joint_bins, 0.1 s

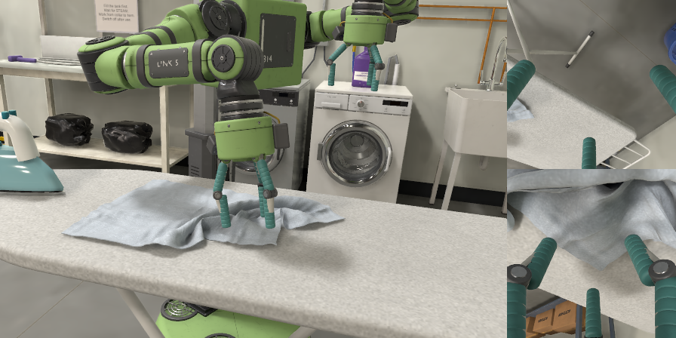R joints 20 74 -15 98 69 -84 -3, 460 -485 916, 25 -6 -97, -24 96 -12, 68. L joints 103 2 -84 88 103 -97 87, 405 -76 1072, 0 0 -100, 0 100 0, 102. Torso joints 729. Camera 809 -921 1177, -60 74 -31, 77 64 4

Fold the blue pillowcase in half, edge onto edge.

128 124 126 125 123 130 128 99 128 128 128 129 128 128 129 255 128
